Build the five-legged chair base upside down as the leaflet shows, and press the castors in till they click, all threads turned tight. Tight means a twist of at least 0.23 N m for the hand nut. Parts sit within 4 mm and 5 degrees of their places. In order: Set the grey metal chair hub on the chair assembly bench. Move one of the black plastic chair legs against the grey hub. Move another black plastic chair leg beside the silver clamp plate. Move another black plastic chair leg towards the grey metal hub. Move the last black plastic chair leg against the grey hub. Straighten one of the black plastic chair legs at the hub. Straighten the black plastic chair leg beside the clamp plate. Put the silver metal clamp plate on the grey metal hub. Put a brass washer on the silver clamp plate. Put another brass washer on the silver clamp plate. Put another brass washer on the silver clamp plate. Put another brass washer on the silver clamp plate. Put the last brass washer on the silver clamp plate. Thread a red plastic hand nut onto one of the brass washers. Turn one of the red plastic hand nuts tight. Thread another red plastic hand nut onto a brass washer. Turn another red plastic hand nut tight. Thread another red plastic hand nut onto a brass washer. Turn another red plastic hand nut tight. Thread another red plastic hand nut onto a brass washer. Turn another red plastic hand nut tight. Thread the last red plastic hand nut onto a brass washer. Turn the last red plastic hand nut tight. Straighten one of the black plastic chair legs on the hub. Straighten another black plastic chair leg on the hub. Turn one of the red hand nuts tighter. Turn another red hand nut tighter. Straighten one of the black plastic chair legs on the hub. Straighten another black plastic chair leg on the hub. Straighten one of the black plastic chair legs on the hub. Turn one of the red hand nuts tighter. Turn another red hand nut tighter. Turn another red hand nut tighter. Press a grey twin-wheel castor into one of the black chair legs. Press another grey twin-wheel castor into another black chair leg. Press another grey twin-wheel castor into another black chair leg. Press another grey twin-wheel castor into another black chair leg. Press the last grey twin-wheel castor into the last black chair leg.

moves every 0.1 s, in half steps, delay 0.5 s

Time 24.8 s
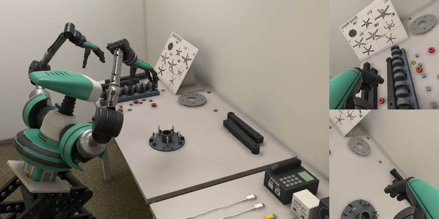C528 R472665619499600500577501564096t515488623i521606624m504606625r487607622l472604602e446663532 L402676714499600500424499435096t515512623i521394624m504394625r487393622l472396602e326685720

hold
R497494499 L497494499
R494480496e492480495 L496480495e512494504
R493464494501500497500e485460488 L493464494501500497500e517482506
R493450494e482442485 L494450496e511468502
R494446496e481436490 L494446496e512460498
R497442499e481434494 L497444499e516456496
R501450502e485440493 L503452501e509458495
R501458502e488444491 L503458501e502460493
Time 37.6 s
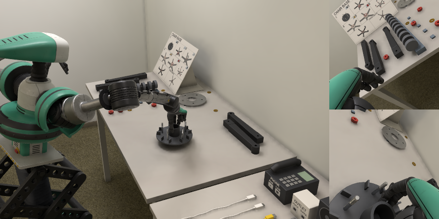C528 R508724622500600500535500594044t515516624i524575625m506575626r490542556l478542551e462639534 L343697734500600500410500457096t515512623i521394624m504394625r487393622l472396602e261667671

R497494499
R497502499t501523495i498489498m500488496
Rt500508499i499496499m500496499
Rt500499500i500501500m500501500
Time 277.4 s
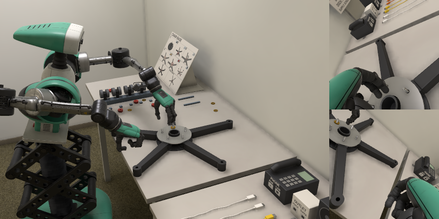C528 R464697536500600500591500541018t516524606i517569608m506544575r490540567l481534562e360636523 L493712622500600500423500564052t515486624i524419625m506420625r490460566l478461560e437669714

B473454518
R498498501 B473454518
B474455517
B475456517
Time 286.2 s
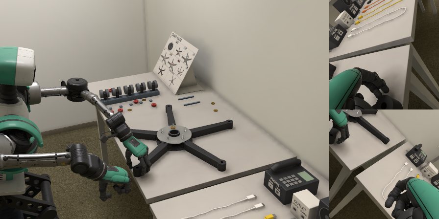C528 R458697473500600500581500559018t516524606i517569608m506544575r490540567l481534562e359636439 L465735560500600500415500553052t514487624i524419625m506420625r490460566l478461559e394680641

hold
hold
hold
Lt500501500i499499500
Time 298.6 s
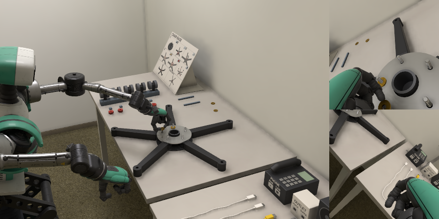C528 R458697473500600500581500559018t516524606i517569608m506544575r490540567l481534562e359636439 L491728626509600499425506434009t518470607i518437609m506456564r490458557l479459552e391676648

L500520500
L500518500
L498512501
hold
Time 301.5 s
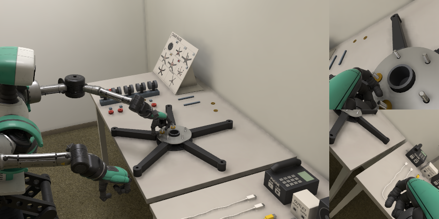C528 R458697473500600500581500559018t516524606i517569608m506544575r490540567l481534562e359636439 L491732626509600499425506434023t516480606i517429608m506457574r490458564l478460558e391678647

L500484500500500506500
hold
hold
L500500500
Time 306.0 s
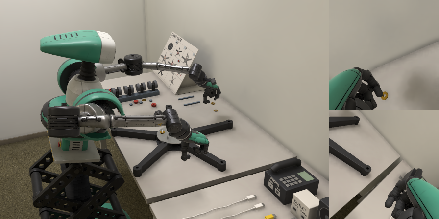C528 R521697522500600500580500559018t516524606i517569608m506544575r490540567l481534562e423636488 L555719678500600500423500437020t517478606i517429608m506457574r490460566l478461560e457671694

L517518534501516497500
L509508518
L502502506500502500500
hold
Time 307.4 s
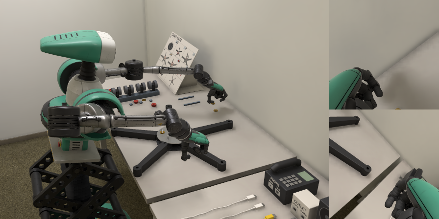C528 R522697522500600500580500559018t516524606i517569608m506544575r490540567l481534562e423636488 L565730696500600500407500463020t517478606i517429608m506457574r490460566l478461560e457677692

L492550503
L494544502
L496534501
L498522501
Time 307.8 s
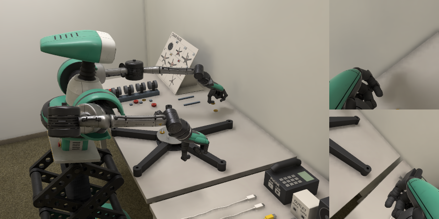C528 R522697522500600500580500559018t516524606i517569608m506544575r490540567l481534562e423636488 L565730696500600500407500463020t517478606i517429608m506457574r490460566l478461560e457677692

L500514500
L500512500
hold
hold
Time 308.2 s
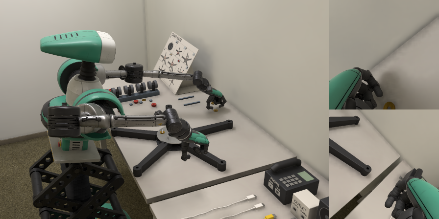C528 R522697522500600500580500559018t516524606i517569608m506544575r490540567l481534562e423636488 L564739697500600500407500464020t517478606i517429608m506457574r490460566l478461560e456681692

hold
Lt501495500i501505500
hold
Li500505500
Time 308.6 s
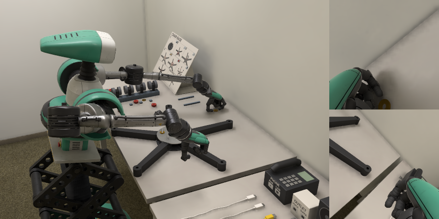C528 R521697522500600500580500559018t516524606i517569608m506544575r490540567l481534562e423636488 L564743697500600500407500464020t517478606i517429608m506457574r490460566l478461560e457683691

Lt500498500i500505500
Li500505500
Lt500498500i500505500
Lt500497500i500505500
Li500502500
Lt500499499i500502499m500500499l500500499
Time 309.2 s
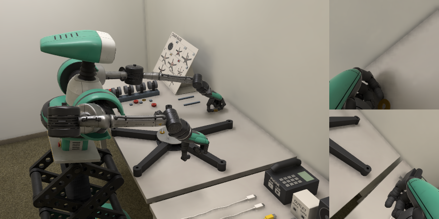C528 R521697522500600500580500559018t516524606i517569608m506544575r490540567l481534562e423636488 L564743697500600500407500464013t517473606i518434607m506457574r490460566l478461560e457683691

Lt501497498i501504498m500500497r500500497l501500497
hold
Lt500496498i501505498m500500497r500500497l501499497
Lm500500497r500500497l501499497
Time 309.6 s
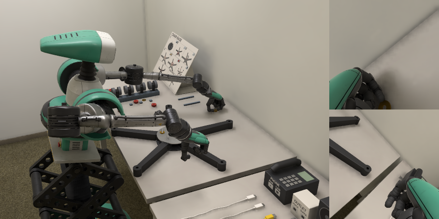C528 R521697522500600500580500559018t516524606i517569608m506544575r490540567l481534562e423636488 L564743697500600500407500464009t517472607i518438608m506457574r490460566l478461560e457683691

hold
Lm500500497r500500497l500500498
hold
Lm500500497r500499498l500499498
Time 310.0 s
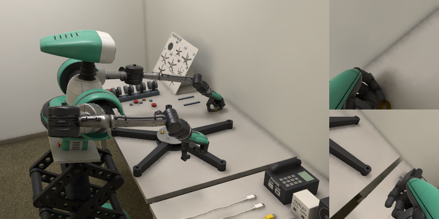C528 R521697522500600500580500559018t516524606i517569608m506544575r490540567l481534562e423636488 L564743697500600500407500464009t518471607i518438608m506457572r490460563l479461557e457683691

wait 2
Lm500499498r499499499
L500496500
L500488500
L500472500e499482509
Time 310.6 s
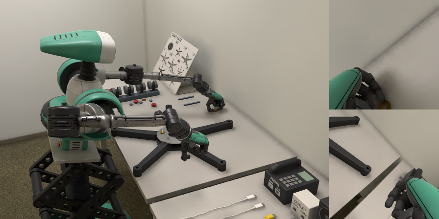C528 R521697522500600500580500559018t516524606i517569608m506544575r490540567l481534562e423636488 L564743697500600500407500464008t518471607i518438608m506457566r490459559l479460553e457683691

L500456500
L500444500
L500438500
L500440500
L500450500
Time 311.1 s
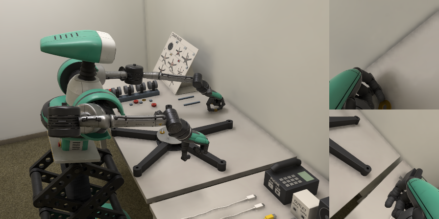C528 R522697522500600500580500559018t516524606i517569608m506544575r490540567l481534562e423636488 L564742697500600500407500464009t518470607i518438608m506456564r490458558l479459552e456683692

L500470500
L500486500
hold
hold
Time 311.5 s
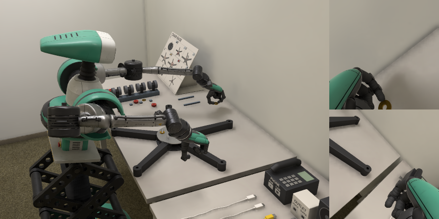C528 R521697522500600500580500559018t516524606i517569608m506544575r490540567l481534562e423636488 L564732697500600500407500464009t518470607i518438608m506456564r490458558l479459552e456678694

hold
L495476491500504500500
L486454480499508498500
L471450457497518497500e472480540
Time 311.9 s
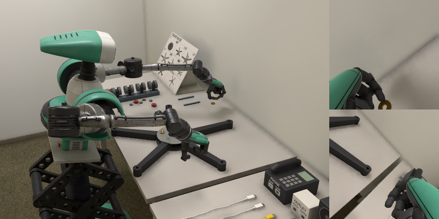C528 R521697522500600500580500559018t516524606i517569608m506544575r490540567l481534562e423636488 L564724697500600500407500464009t518470607i518438608m506456564r490458558l479459552e456675694

L456462433495530498500e464488547
L446480417494538500500e462498546
L442496413494540500500
L443500410494540500500
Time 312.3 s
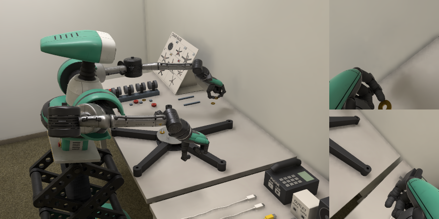C528 R522697522500600500580500559018t516524606i517569608m506544575r490540567l481534562e423636488 L564723696500600500406500465009t518470607i518438608m506456564r490458558l479459552e456675695

L443498408492540501500
L440500407492542501500
L440502407492542501500
L443500408492542501500e490506508
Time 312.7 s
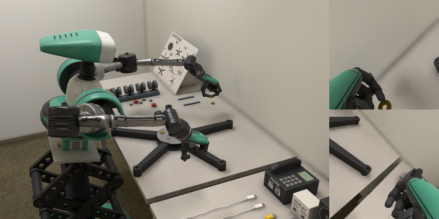C528 R521697522500600500580500559018t516524606i517569608m506544575r490540567l481534562e423636488 L554715681502600497401501487009t518470607i518438608m506456564r490458558l479459552e449672704

L443500408492540503500
L443500408492540503500
L442504406492540503500
L447512413492538503500
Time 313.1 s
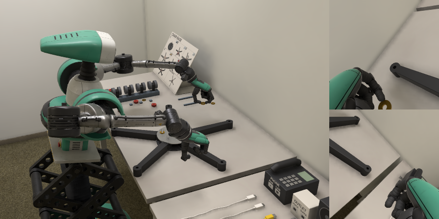C528 R521696522500600500580500559018t516524606i517569608m506544575r490540567l481534562e423636488 L541715662500600492401502516009t518470607i518438608m506456564r490458558l479459552e443675710

L453522424495534504500
L467532446497524503500
L481538471496514501500e502514495
L491526488e499508498
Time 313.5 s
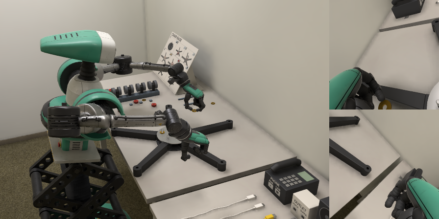C528 R521697522500600500580500559018t516524606i517569608m506544575r490540567l481534562e423636488 L529715643497599488410502544009t518470607i518438608m506456564r490458558l479459552e442677711

hold
L499498498500500500500
hold
L500502500
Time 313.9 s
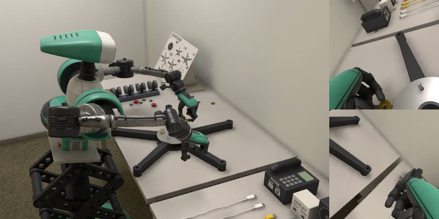C528 R522697522500600500580500559018t516524606i517569608m506544575r490540567l481534562e423636488 L520720629492599487421502562009t518470607i518438609m506456564r490458558l479459552e444681708

L498514501
L494524502
L494522500499500498500t498497499i501506497
L498516501
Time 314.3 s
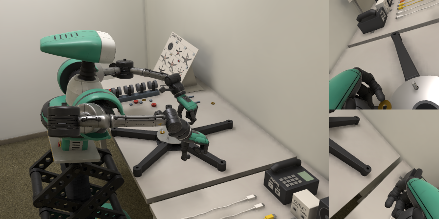C528 R521696522500600500580500559018t516524606i517569608m506544575r490540567l481534562e423636488 L519722628492599486422503563009t518470607i518438609m506456564r490458558l479459552e443682708

L500512500
L500510500
L498506501
hold
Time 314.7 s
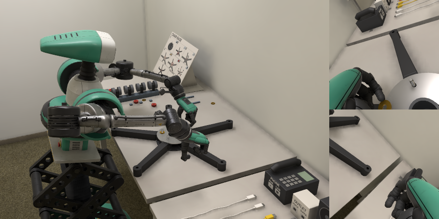C528 R521697522500600500580500559018t516524606i517569608m506544575r490540567l481534562e423636488 L519725628492599486422502563009t518470607i518438609m506456564r490458558l479459552e443683708

hold
L500508500t501497497
L500518500
L500522500
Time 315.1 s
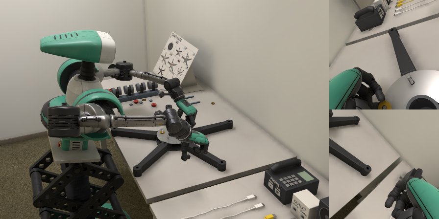C528 R521697522500600500580500559018t516524606i517569608m506544575r490540567l481534562e423636488 L518728628493599486422503563009t516471608i518438608m506456564r490458558l479459552e442685708

L500518500
L500512500
hold
hold
hold
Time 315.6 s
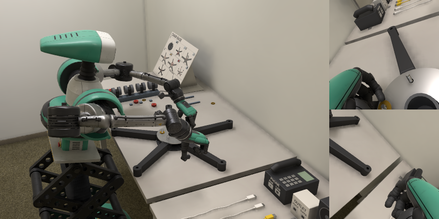C528 R521697522500600500580500559018t516524606i517569608m506544575r490540567l481534562e423636488 L518730628493599486422503563009t517471607i518438608m506456564r490458558l479459552e442686708

Lt500499499i501503498
Lt500500501i500501500
Lt500501500i500499500
Lt500502500i500498500
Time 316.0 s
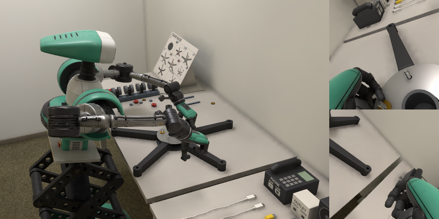C528 R521696522500600500580500559018t516524606i517569608m506544575r490540567l481534562e423636488 L518733628493599486422503563009t517470607i518438608m506456564r490458558l479459552e442687708

Lt500503500i500497500
Lt499504501i499497500
Lt499509502i499492500m500501504r500500502l500501502
Lt499509501i499494499m500500506l500501503
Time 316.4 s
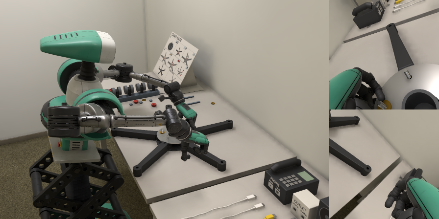C528 R521697522500600500580500559018t516524606i517569608m506544575r490540567l481534562e423636488 L518733628493599486422503563009t518470607i518438608m506456564r490458558l479459552e442687708

Lt499508500m500501507r500501506
L498502501t499505499m500500506
Lr500501505l500500502
Lt500501499r500500502
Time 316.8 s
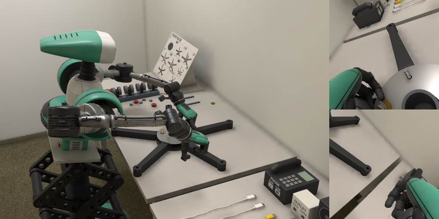C528 R521697522500600500580500559018t516524606i517569608m506544575r490540567l481534562e423636488 L518733628493599486422503563013t517473607i518435608m506456564r490458558l479459552e442687708

L500492500t501500499r500500502l500500502
L500474500
L499454498503498497500t501497500l501500502
L499442498511498494500t500497500m500500501
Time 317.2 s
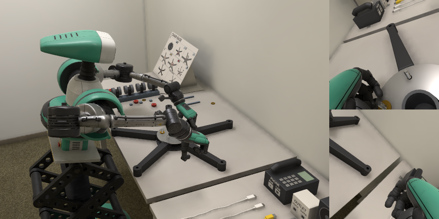C528 R521697522500600500580500559018t516524606i517569608m506544575r490540567l481534562e423636488 L518733628493599486422503563024t516481607i517429607m506457572r490459563l478460555e442687708

L499442496518500491500t500497500e515456499
L498450494520500491500l500501501
L499468496517500494500
L499484498509500497500
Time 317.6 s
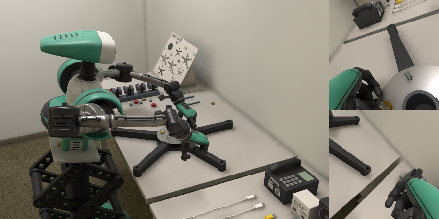C528 R522697522500600500580500559018t516524606i517569608m506544575r490540567l481534562e423636488 L518731628493599486422503563024t517481606i517429607m506456574r490460566l478460557e442686708

hold
hold
B501501500
B506507500
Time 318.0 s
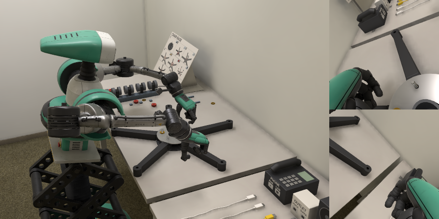C528 R521697522500600500580500559018t516524606i517569608m506544575r490540567l481534562e423636488 L518720628498600496422501562021t517478606i517429607m506457574r490460566l479461559e444678708

B513515500
B517520500
B514517500
hold
